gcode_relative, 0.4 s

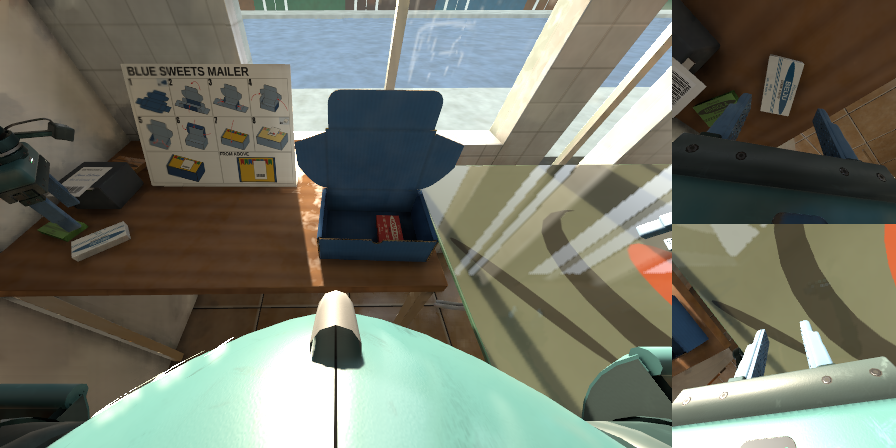R 323 -513 145, 18 23 -96, -30 -91 -28, 40. L 420 530 101, -1 0 -100, -78 -63 1, 77. Base. Head 0 49. Camera 107 0 420, 66 0 -75, 0 -100 0

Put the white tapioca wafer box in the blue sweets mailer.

T2 G91 G1 X0.2 Y5.2 Z-52.7 A-0.1 B0.1 C-0.6 S76.9
